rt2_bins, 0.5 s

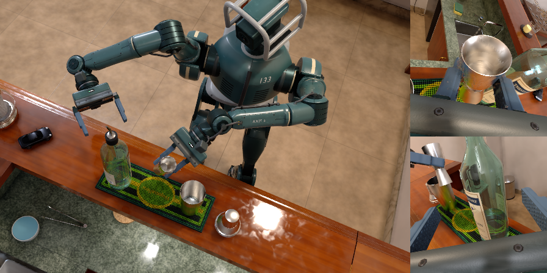R 478 -394 1261, 75 63 -17, 64 -77 1, 110. L 573 -190 1267, 66 -60 -46, -49 -80 35, 38. Base. Camera 1052 -77 2335, -50 -1 -87, -21 97 11

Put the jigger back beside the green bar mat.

0 127 127 129 128 128 128 1 129 111 74 181 90 131 186 128 128 128
